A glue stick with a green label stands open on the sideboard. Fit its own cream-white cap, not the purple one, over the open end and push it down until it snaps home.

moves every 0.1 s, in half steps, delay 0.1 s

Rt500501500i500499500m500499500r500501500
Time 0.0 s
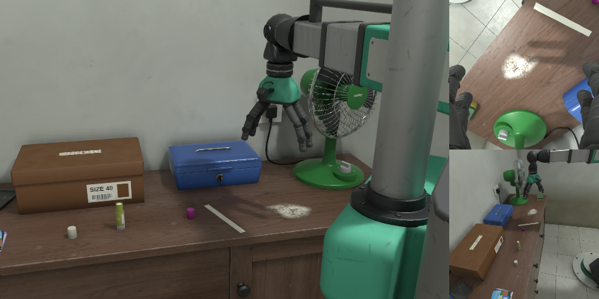C521 R535595513500600500414500551126t518426647i518574647m482574647r482426647e545534490

R494500499501498502500t500509500i500491500m500491500r500509500
R483500498503492500500t500512500i500488500m500488500r500512500
R469500494504486502500t500511500i500489500m500489500r500511500
R458500493507482502500t500508499i500490499m500490499r500510499
R447500492510478502500t500506500i500489500m500489500r500511500
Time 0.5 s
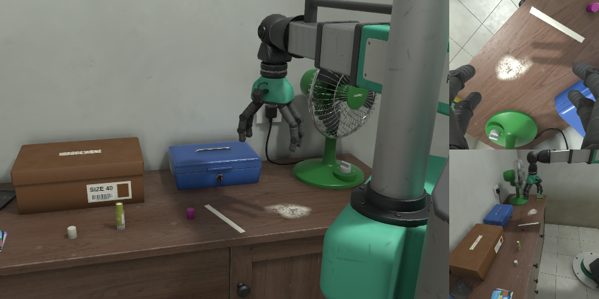C521 R530595512499600502411498545107t518439647i518561647m482561647r482439647e542534488

R434498490511472504500t500505500i500489500m500489500r500511500
R424498487512468505500t500506500i500488500m500488500r500512500
R420496486512466505500t500507500i500489500m500489500r500511500
R420496486512468505500t500508500i500489500m500489500r500511500
R419496487514468504500t500508500i500488500m500488500r500512500
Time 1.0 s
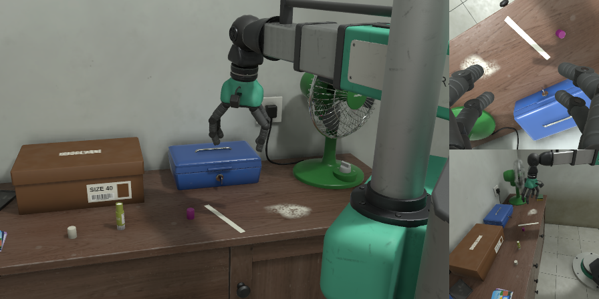C521 R508594508492599513401490514078t518450647i518543647m482543647r482457647e526534479

R416494484515466506500t500509500i500488500m500488500r500512500
R415494482515466506500t500509500i500494500m500494500r500506500
R417494481514468504500t500509500i500495500m500495500r500505500
R417492481514468504500t500512500i500496500m500496500r500504500
R414492481514468504500t500504499i500491498m500491498r500509498
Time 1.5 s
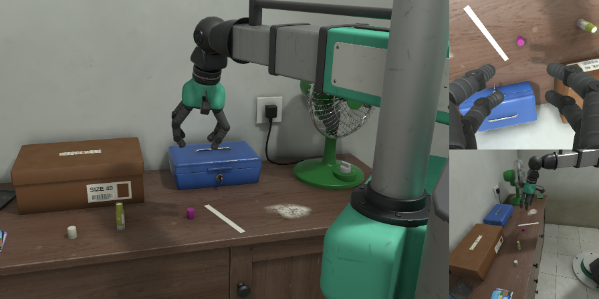C521 R487593504484596522402487484055t518462647i518533647m482533647r482467647e514534471

R412490479514468504500t500516496i500473492m500473492r500527492
R411490478515468506500t500503499i500496499m500496499r500504499
R413488476515468506500t500515497i500486496m500486496r500514496
R413488476515470506500t500496502i500515504m500515504r500485504
R411488475514470504500i500512503m500512503r500488503
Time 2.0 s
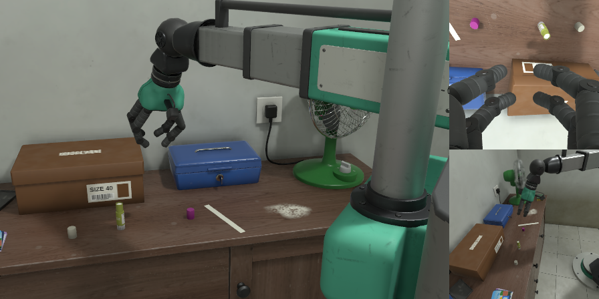C521 R460589497471591529414488451023t518478644i518517643m482517643r482483643e495534461

R412488472514470504500
R410486470517470504500
R412486472517470504500
R412486472517472504500
R421486474515476506500
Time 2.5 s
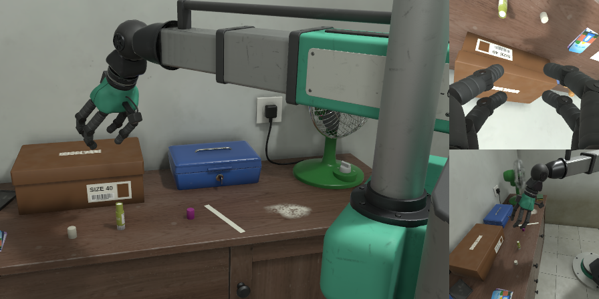C521 R437586490460586533430494429044t518470646i518530647m482530647r482470647e483534455

R436488476512480505500
R451490481508484504500
R463494487507488502500
R478496492504492502500
hold
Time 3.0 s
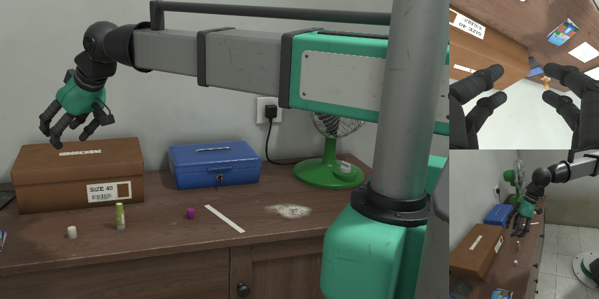C521 R422583484452581534442500418044t518470646i518530647m482530647r482470647e471534449

hold
hold
R500502500
R500512500e499512498
R500522500e499522498
R500534500e499532498
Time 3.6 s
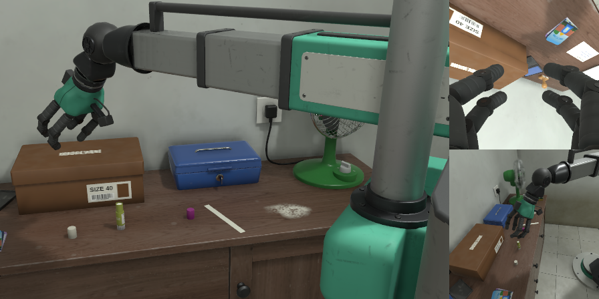C521 R421584484452581533443500418044t518470646i518530647m482530647r482470647e472535449

R500544500e497540500
R500552500e494544502
R500556500e493544504
R500554500e494542502
R500550500e497542500
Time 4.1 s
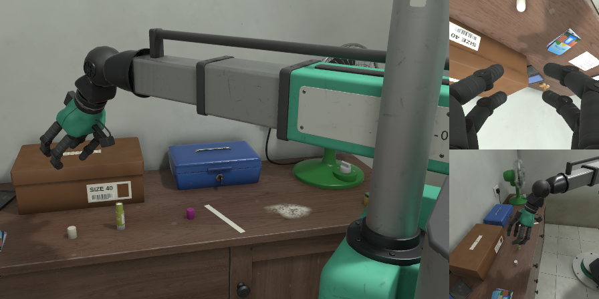C521 R421596484453582533443500418044t518470646i518530647m482530647r482470647e471546450

R500552500e497542500
R500552500e497542500
R500550500e499542498
R500552500e497542500
R500552500e497542500
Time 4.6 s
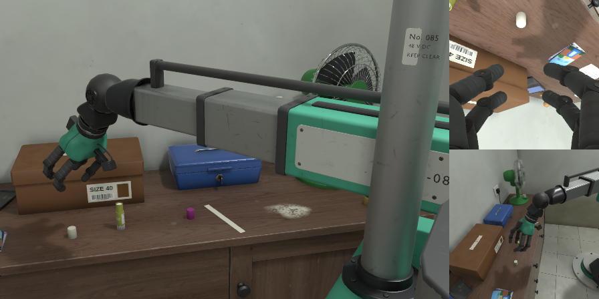C521 R421609484453582533443500418044t518470646i518530647m482530647r482470647e471558450

R500552500e497542500
R500552500e499542498
R500550500e500542500
R500550500e500542500
R500550500e500542500
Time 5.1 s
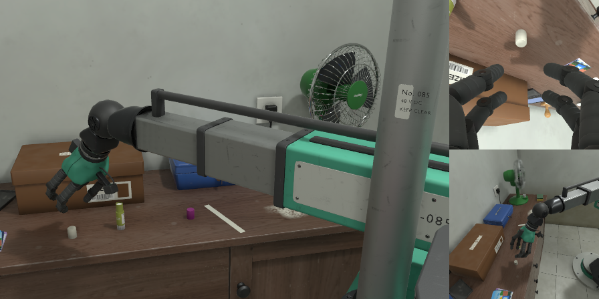C521 R421622484453582533443500418044t518470646i518530647m482530647r482470647e471573450

R500548500e500542500
R500542500e503542497
R500532500e505536496
R500518500e502518499
hold
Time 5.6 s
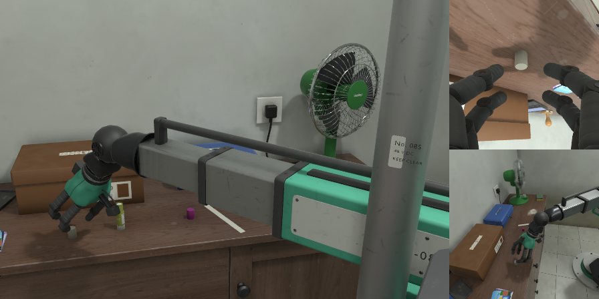C521 R421632484452581533443500418044t518470646i518530647m482530647r482470647e472583449

hold
R494506505498500494500t500502500i500497500m500497500r500503500
R489514512494500489500t500505500i500495500m500495500r500505500
R484518516491500486500i500495500m500495500r500505500
R482518515490500485500t500504500i500495500m500495500r500505500
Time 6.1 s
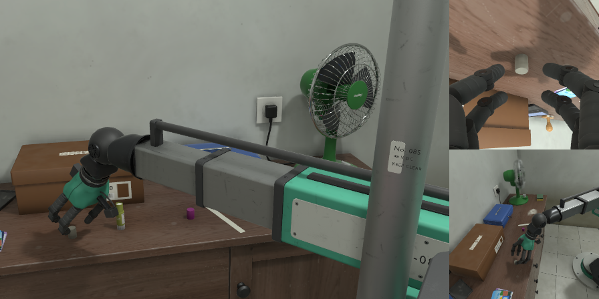C521 R420635486456584531443500418038t518473646i518527647m482527647r482473647e466583453

R480518517489500483500t500504499i500493498m500493498r500507498
R483518517487502485500t500514496i500480493m500480493r500520493
R486516514489502486500t500504499i500494498m500494498r500506498
R488512510493500488500t500497501i500505502m500505502r500495502
R492506506
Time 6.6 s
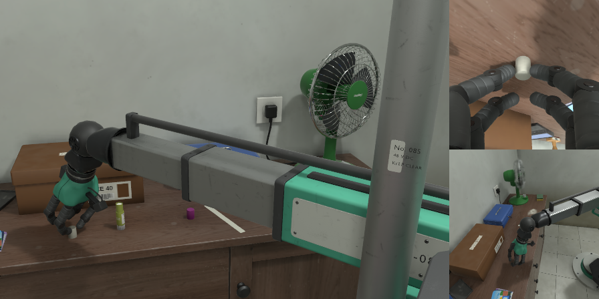C521 R416640490469592522442500419014t518483644i518513643m482513643r482487643e454583462

hold
Rt500499501
hold
hold
R495500504
R494500508t500505500i500496500m500496500r500504500
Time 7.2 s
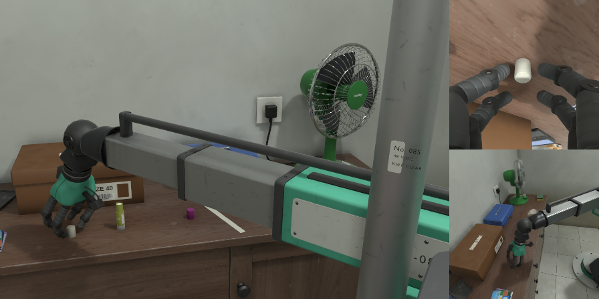C521 R415640490470593522442501418030t518477647i518523647m482523647r482477647e454583462

R495500507i500495500m500495500r500505500
Rt500506500i500495500m500495500r500505500
Rt500505500i500495500m500495500r500505500
Rt500505500i500495500m500495500r500505500
Rt500506500i500495500m500495500r500505500
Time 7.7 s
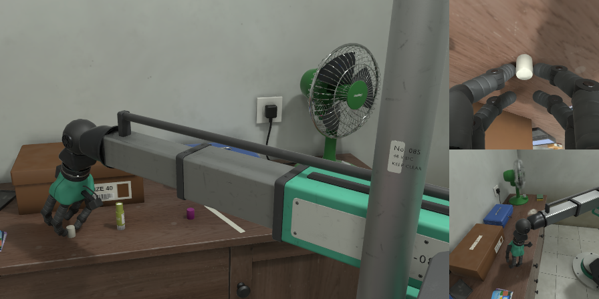C521 R414640491470593522442501418018t518484647i518518647m482517647r482483647e453583463

Rt500500499i500500499m500495500r500505500
Ri500500499m500495500r500505500
Rt500499499m500495500r500505500
Rm500495500r500505500
Rm500495500r500505500
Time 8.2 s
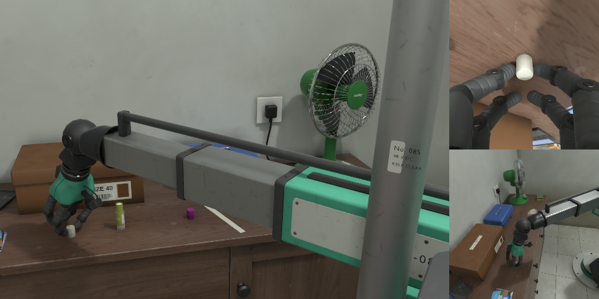C521 R414640491470593522442501418019t518484647i518518647m482510647r482490647e453583463

Rm500495500r500505500
Rt500505499i500492498m500493497r500507497
Rt500510496i500485494m500487493r500513493
Rt500514494i500480491m500482489r500518489
Ri500481492
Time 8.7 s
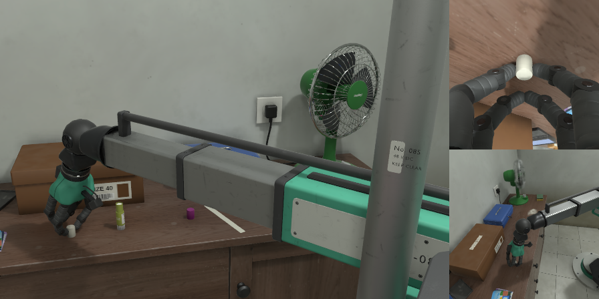C521 R414640491470593522442501418015t518485646i518516646m482505646r482495646e453583463

Rt500514494i500481492m500482490r500518490
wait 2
R500496500
R500484500e498484501
R500468500e498468501
R500454500e502460499
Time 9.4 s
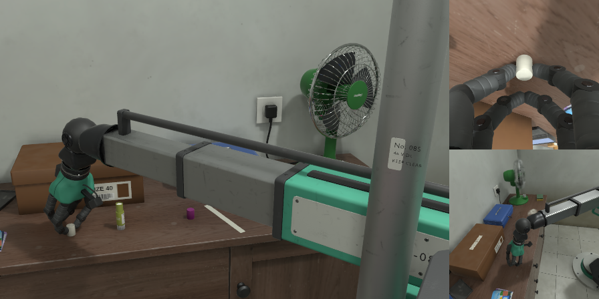C521 R414639491470593522442501418014t518486646i518516646m482505645r482495645e453582463

R500444500e506456498
R500444500e506456498
R500446500e502458499
R500448500e500458500
R500454500e497458503
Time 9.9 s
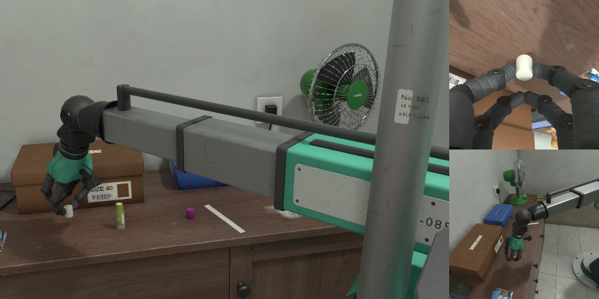C521 R414625491469592523442501418014t518486646i518516646m482505645r482495645e453567463

R500470500e494466505
hold
hold
hold
hold
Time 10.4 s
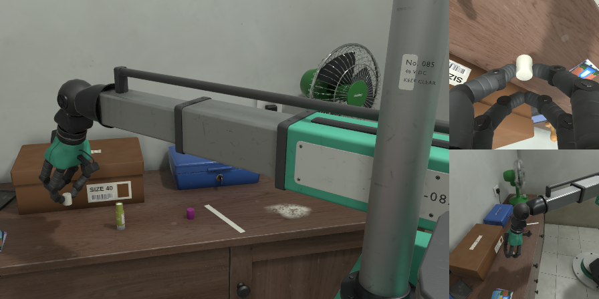C521 R414620491470593522442501418014t518486646i518516646m482505645r482495645e453563463

R521500506500502500500
R544500515500504500500
R561498520498506501500
R566500520498508501500
R570500522500510500500
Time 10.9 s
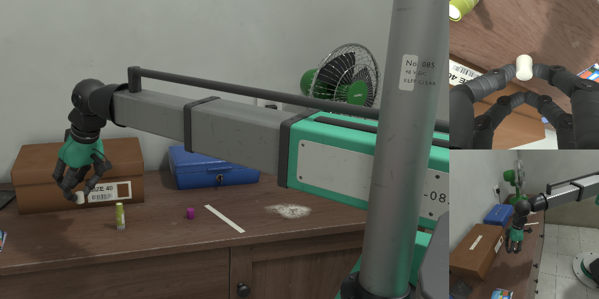C521 R422620494471593522440500420014t518486646i518516646m482505645r482495645e460563465

R569500523500510500500
R562500521500508500500
R551500518499506498500
R529500510
hold
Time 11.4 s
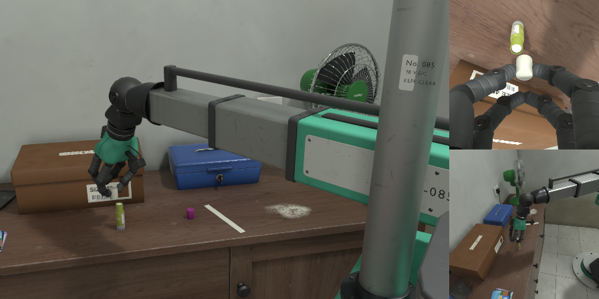C521 R440620500472593524434499425014t518486646i518516646m482505645r482495645e476563469

hold
hold
R500502500500500497500
hold
R500502500500500497500
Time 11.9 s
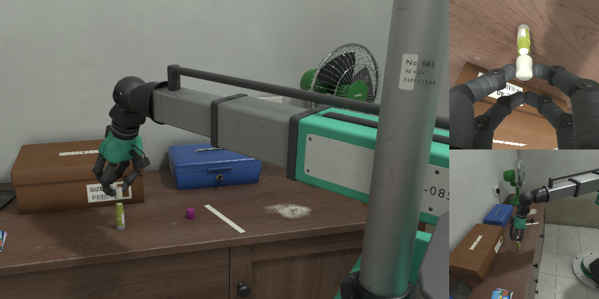C521 R441620500473593524434500425014t518486646i518516646m482505645r482495645e476563469

hold
hold
R500506500
R500516500e499516498
R500526500e499526498
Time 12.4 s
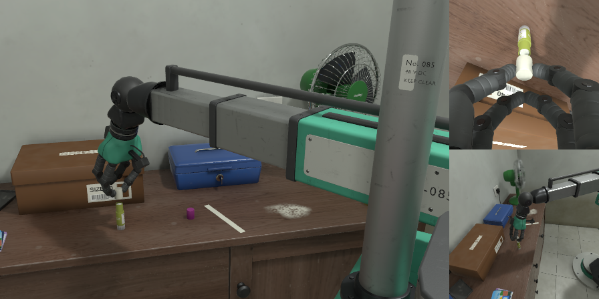C521 R441621500475594524434501425014t518486646i518516646m482505645r482495645e475563469

R500526500e500526500
R500516500e500516500
hold
hold
hold
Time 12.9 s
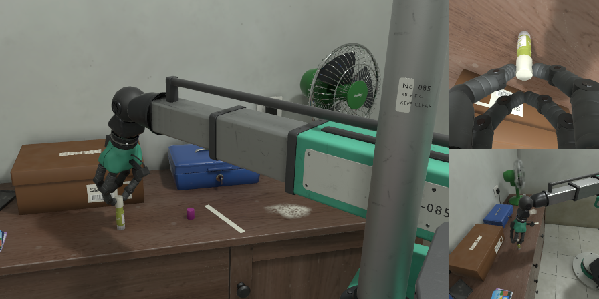C521 R441625500475594524434501425014t518486646i518516646m482505645r482495645e475568469

R500506500
R500516500e498514501
R500520500e498518501
R500512500e500512500
hold
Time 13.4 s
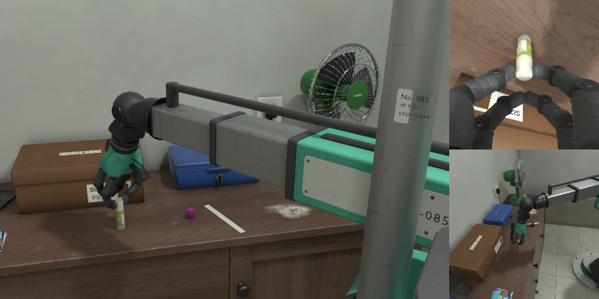C521 R441629500475594524434501425014t518486646i518516646m482505645r482495645e475570469

hold
Rt500508497i500489496m500489495r500511495
Rt500501499i500498499m500498499r500502499
Rt500499500i500501500m500501500r500499500
Rt500497500i500502500m500502500r500498500
Rt500497500i500503500m500503500r500497500
Rt500494500i500506500m500508500r500492500
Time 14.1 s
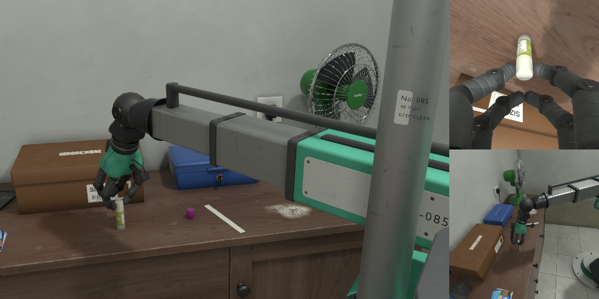C521 R441628500475594524434501425018t518484646i518518646m482507646r482493646e475571469

Rt500494500i500506500m500513500r500487500
Rt500497500i500503500
Ri500500501m500508501r500492501
hold
R502498499503500503500i500499500
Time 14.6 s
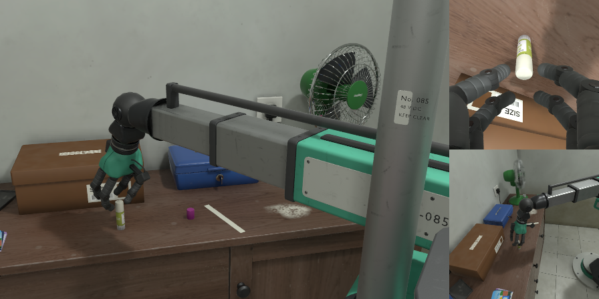C521 R441628500475594524434501425030t518478646i518523646m482520646r482480646e475571469

R503490497508502509500m500501500r500499500
R503482495514502517500
R503476495518502519500
R505476496515504518500t500504500i500496500m500495500r500505500
R503482497511504514500
